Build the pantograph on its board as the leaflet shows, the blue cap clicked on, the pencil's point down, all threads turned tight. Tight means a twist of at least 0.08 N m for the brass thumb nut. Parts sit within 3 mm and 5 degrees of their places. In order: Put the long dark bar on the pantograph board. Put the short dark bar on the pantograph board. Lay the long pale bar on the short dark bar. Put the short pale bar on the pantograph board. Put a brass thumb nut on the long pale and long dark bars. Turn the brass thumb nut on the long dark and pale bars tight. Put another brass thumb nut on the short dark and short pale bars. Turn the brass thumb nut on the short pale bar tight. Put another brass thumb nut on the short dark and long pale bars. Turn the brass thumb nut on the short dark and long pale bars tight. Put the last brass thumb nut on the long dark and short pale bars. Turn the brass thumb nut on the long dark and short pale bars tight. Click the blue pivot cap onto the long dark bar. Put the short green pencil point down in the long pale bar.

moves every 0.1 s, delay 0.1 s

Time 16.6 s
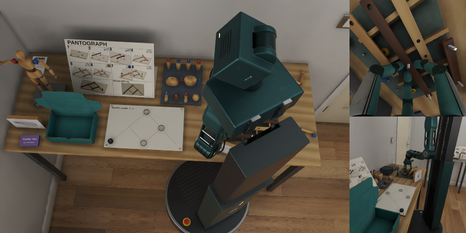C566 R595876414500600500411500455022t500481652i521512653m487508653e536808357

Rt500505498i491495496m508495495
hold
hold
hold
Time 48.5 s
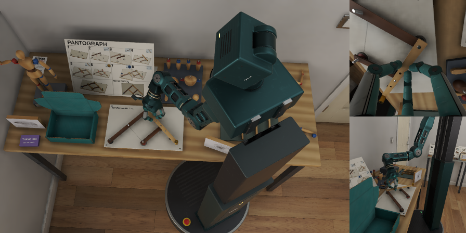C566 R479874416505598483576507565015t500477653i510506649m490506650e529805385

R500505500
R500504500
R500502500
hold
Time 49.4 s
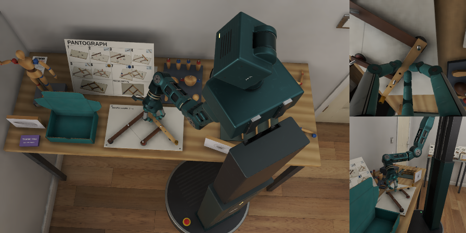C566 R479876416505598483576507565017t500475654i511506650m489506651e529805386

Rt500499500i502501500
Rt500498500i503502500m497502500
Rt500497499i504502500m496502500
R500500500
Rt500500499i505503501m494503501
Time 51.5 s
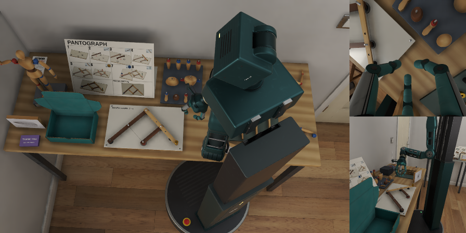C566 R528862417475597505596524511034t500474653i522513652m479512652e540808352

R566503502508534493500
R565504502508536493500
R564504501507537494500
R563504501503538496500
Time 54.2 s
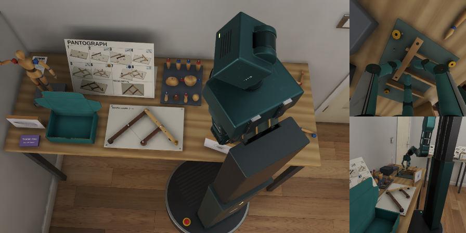C566 R612870419500600500495500400034t500474653i522513652m479512652e553808371

R500510500
R500507500
R500503500
R500501500
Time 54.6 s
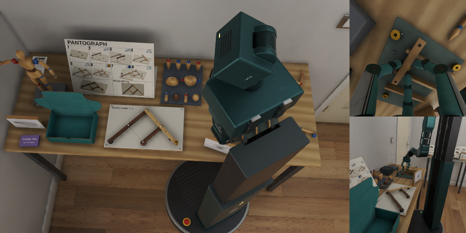C566 R612874420500600500495500400034t500474653i522513652m479512652e554808371

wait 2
R500501500t500506500i496498500m504497500
R500502500
R500503500t500506500i496498500m504497500
Rt500501500i496498500m505497500
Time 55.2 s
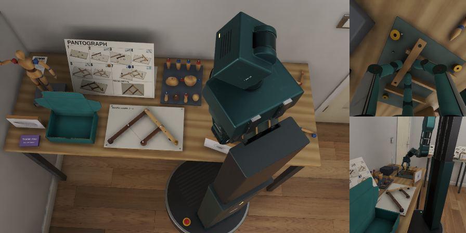C566 R612875420500600500495500400028t500478653i520511652m481511653e554808371

R500502500i496498500m501500500
R500502500i495497500
Ri495497500
Ri495497500
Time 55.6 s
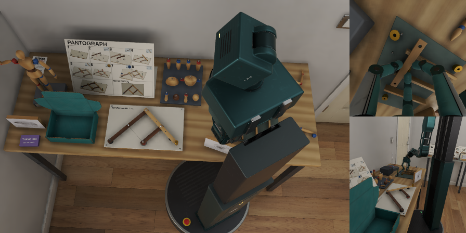C566 R613876420500600500495500400025t500478654i517510653m482510653e554808371

Rt500505498i497498498m504498498
Rt500508497i495497496m507496497
hold
Rm505497498
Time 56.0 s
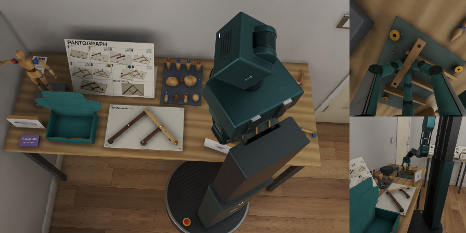C566 R613876420500600500495500400022t500478653i515509653m484509652e554808371

Rm503498499
hold
R500499500
R500493500
R498486500501499500500
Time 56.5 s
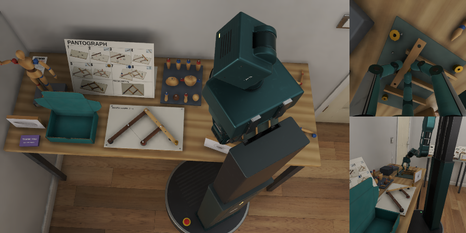C566 R613876420500600500495500400020t500478653i514508652m485509652e554808371

R491480498502495500500i497497499m503497499
R480478496503489500500i497497499m503497499
R464482493506481499500i497497499m502497498
R450489489509475499500i497497498m502497498
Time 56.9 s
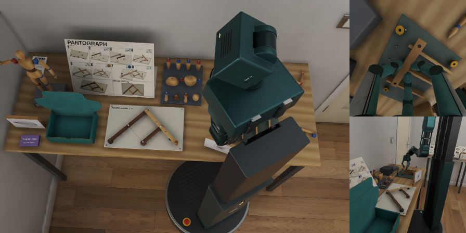C566 R609869419500600502502502400021t500478653i514508652m485509652e551809369

R440495486511472500500i497496498m502497498
R435498486511471501500i497496498m502497499
R432500486510470502500i498497499m502496499
R433500488508469504500i498497499m502496499
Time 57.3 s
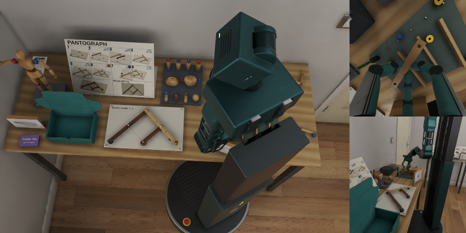C566 R586865414498599516539516409020t500478653i514508652m485509652e534808361

R433501490505468506500i498496499m502496499
R433502493503467508500i498496499m502496499
R433502495501466510500i498496499m502496499
R434501498499464512500t500508497i498496498m502496499
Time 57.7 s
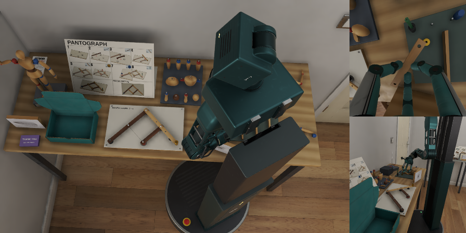C566 R558865410483596521572527436021t500478653i514508652m485509652e524806354

R435501501497464512500i498496498m502496499
R436501503497464512500i498496498m501496499
R434501503497464512500i498496499m501496499
R432500502498465510500i498496499m502496499
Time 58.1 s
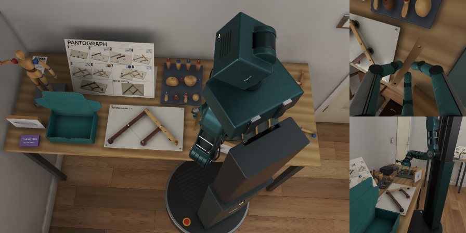C566 R530866409462592504590538477021t500478653i514508652m485509652e533806348

R432499500500468505500i498496499m502496499
R432499497502472501500i498496499m502496499
R434499493505477496500i498496498m502496498
R438499490507481492500i498496498m502496498
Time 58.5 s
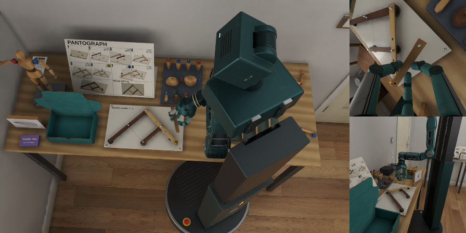C566 R503865408459590484588543518021t500478653i514508652m485509653e545808356

R443499488508484489500i498496498m501496498
R446500487509486488500i498496499m501496499
R450501486510488488500i498496499m501496499
R454501486510489488500i498496499m501496499
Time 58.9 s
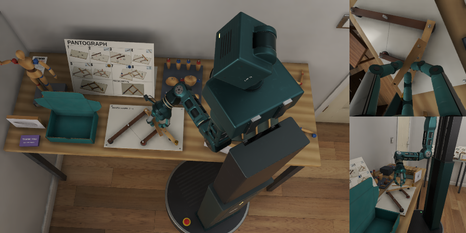C566 R480866403478596486586526544021t500478653i514508652m485509652e545809365

R460502487509490489500i498496499m502496499
R465503489507491491500i498496499m502496499
R471506491505492494500i498496499m502496499
R477507493504493496500i498496498m502496499
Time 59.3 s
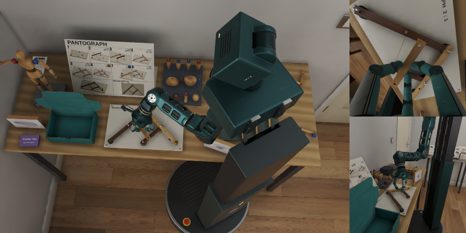C566 R464867398496600497581506559021t500478653i514508653m485509652e535808372

R487510496502495497500i498496498m501496499
R494510498i498496498m501496499
R499507500i498496499m501496499
R500502500500500501500i498496499m502496499
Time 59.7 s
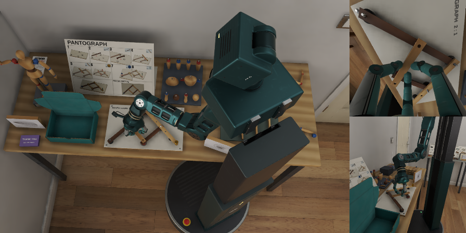C566 R458871396501600500576499565021t500478653i514508652m485509652e529807375

Ri498496499m502496499
Ri498496498m502496498
Ri498496498m502496498
Ri498496498m501496498
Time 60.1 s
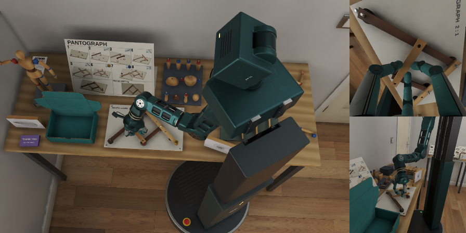C566 R458871396500600500576500565021t500478653i514508652m485509652e529807375

Ri498496499m501496499
Ri498496499m501496499
Ri498496499m501496499
Ri498496499m502496499
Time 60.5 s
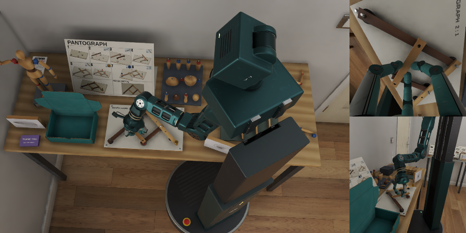C566 R458871396500600500576500565021t500478653i514508652m485509652e529807375

Ri498496499m502496499
R500500500497500503500i498496498m502496499
R500500501494500506500i498496498m501496499
R502500501492500507500i498496498m501496499
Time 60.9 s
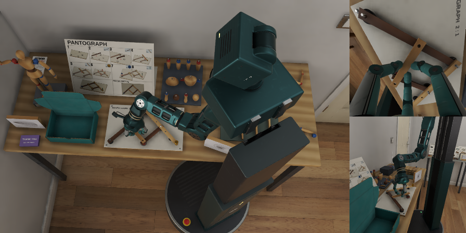C566 R458871396499600499576502565021t500478653i514508653m485509652e529807375

R502499501492500507500i498496499m501496499
R501499500495500505500i498496499m501496499
R500500500498500502500i498496499m501496499
Ri498496498m501496498
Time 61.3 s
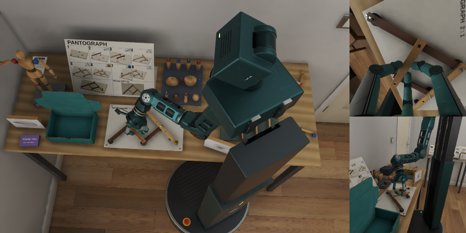C566 R458871396490599489575515564021t500478653i514508652m485509652e531807376

Ri498496498m501496498
Ri498496499m501496499
Ri498496499m501496499
Ri498496498m501496499
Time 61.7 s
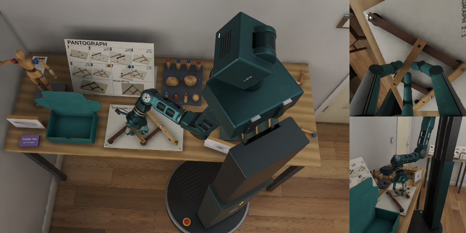C566 R458871396490599488575516564021t500478653i514508652m485509652e531807376

Ri498496498m502496499
Ri498496498m502496499
Ri498496499m502496499
R500501500501500501500i498496499m501496499
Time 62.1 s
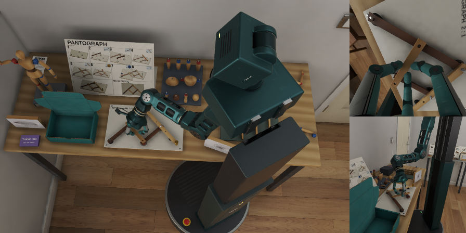C566 R458871396490599488575516564021t500478653i514508652m485509652e531807376

R500503500i498496499m501496499
R501504499i498496499m501496499
R501505499i498496499m501496499
R500505500i498496498m501496499
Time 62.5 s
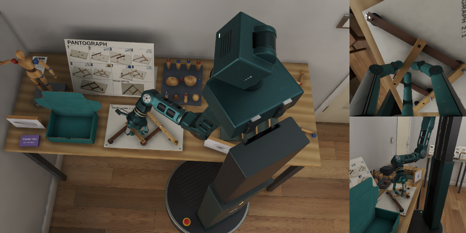C566 R458872396489599489575516564021t500478653i514508652m485509652e531807375

R500505500i498496498m501496499
R500504500i498496498m501496499
R500504500i498496499m501496499
R500504500i498496499m501496499
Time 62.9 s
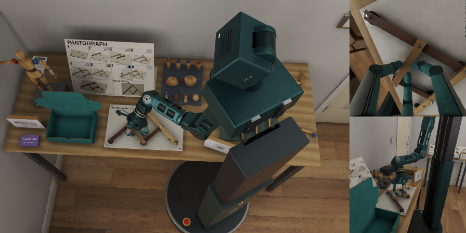C566 R458874396489599489575516564021t500478653i514508652m485509652e531807375

R500505500i498496499m501496499
R500505500i498496498m501496499
Ri498496498m501496499
Ri499496499m501496499
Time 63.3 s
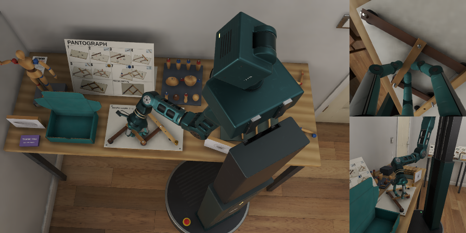C566 R458876396489599489575516564020t500478653i514508652m485509652e531807376

Ri499496499m501496499
Ri499496499m501496499
Rt500506497i499497499m501497499
Rt500502499i500499500m500499500
Rt500499500i501500500m499500500
Rt500499500i501501500m499501500
Rt500499500i502501500m498501500
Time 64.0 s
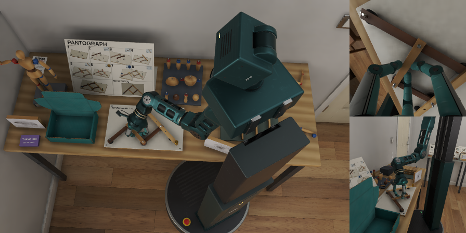C566 R458876396489599489575516564022t500477653i514508652m485509652e531807376

Rt500498500i503502500m497502500
Rt500496499i506504500m494503500
Rt500497499
Rt500500499
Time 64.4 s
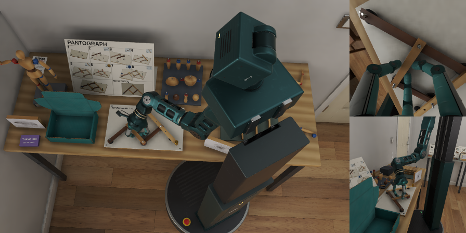C566 R458876396489599489575516564028t500474653i517510652m482511652e531807376

Ri502501501
Rt500502500m499500501
R500497500
R500494500
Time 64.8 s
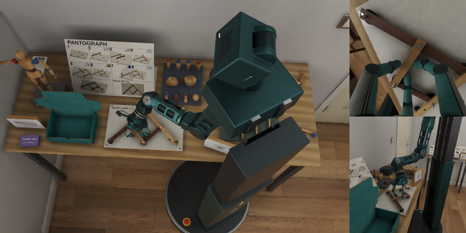C566 R458876396489599489575516564034t500474652i522512653m478513652e531807376

R500490500
R501487500
R500490500
hold
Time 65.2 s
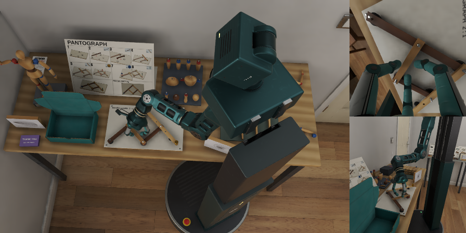C566 R458872396488599489575516564034t500474653i522512653m478513653e531807375

hold
R500500500
Rt500503500i497498500m503498500
R502496501502497501500t500503499i497498499m504498499
R503491502504493501500t500505498i494496497m507496497
R506489504507488502500t500501499i499499499m502499499
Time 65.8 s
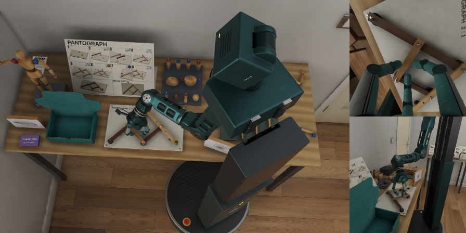C566 R458871396488599490574515565030t500477652i520511653m480512653e532807375

R508490505510483503500t500503499i496498498m504498498
R513491506514478504500i497498499m503498499
R518492507517475505500
R524493508521473505500t500498502i503502502m497502502
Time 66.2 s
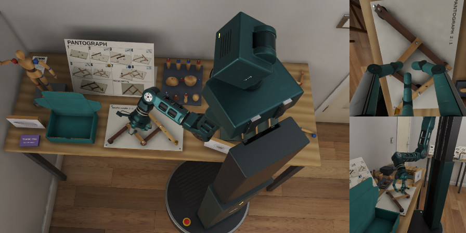C566 R462867398485599501557508582021t500480651i516509650m485509650e534808373

R528494510523471505500t500499501i501501501m499501501
R532496513524470505500t500502500i498499500m502499500
R534498516524470505500t500500501i502501501m498501501
R535499518523470504500
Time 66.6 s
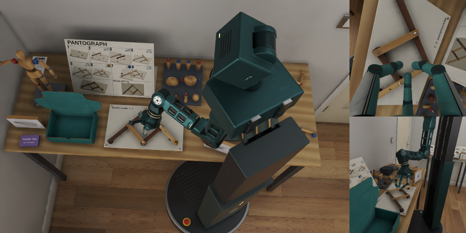C566 R472864403472593522520483596021t500479652i516509651m484509651e544809366

R535500519521469502500
R535501519518469500500t500499500
R535501518515470498500
R536501517513471497500
